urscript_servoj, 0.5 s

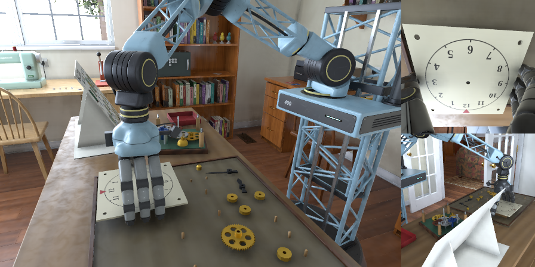R joints 21 60 52 85 -50 60 -40, 806 136 37, 2 3 -100, 14 99 3, 152, tips 0 -106 166, 30 104 169, 0 103 169, -30 104 169. Torso joints 474. Base. Camera 912 663 396, -42 -83 -38, -89 45 2
servoj([0.3724, 1.0435, 0.9101, 1.4881, -0.8804, 1.0389, -0.6925])
rq_move(0)
set_thumb([0.000, -0.106, 0.166])
set_index([0.030, 0.104, 0.169])
set_middle([0.000, 0.103, 0.169])
set_ring([-0.030, 0.104, 0.169])
set_torso([0.474])
set_base([0.000, 0.000, 0.0000])

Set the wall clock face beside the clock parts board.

servoj([0.3712, 1.0496, 0.9009, 1.4955, -0.8877, 1.0202, -0.6873])
set_thumb([0.000, -0.107, 0.165])
set_index([0.030, 0.105, 0.168])
set_middle([0.000, 0.105, 0.168])
set_ring([-0.030, 0.105, 0.168])
set_base([0.000, 0.000, -0.0003])
